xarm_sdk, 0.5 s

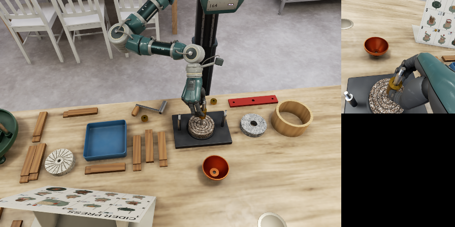R 530 -119 140, 18 33 -93, 87 -49 -1, 19, tips 16 31 124, 23 66 125, 6 64 125, -10 42 56, -22 41 51. Base. Camera 1123 -265 903, -61 2 -79, 7 100 -3
arm.set_servo_cartesian([530.1, -119.1, 139.7, -179.6, -21.9, 60.4])
arm.set_gripper_position(170)
arm.move_thumb(16.1, 30.8, 123.6)
arm.move_index(23.2, 65.8, 125.0)
arm.move_middle(6.3, 64.3, 124.8)
arm.move_ring(-9.7, 41.7, 56.0)
arm.move_little(-21.8, 41.3, 51.2)
base.move(0.0, 0.0, 0.0)

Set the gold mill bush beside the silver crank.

arm.set_servo_cartesian([530.2, -119.7, 227.9, -179.4, -21.9, 60.4])
arm.set_gripper_position(32)
arm.move_thumb(20.2, 62.2, 110.5)
arm.move_index(20.9, 47.2, 119.2)
arm.move_middle(5.0, 47.3, 117.0)
arm.move_ring(-10.6, 42.9, 55.7)
arm.move_little(-21.5, 41.5, 51.1)
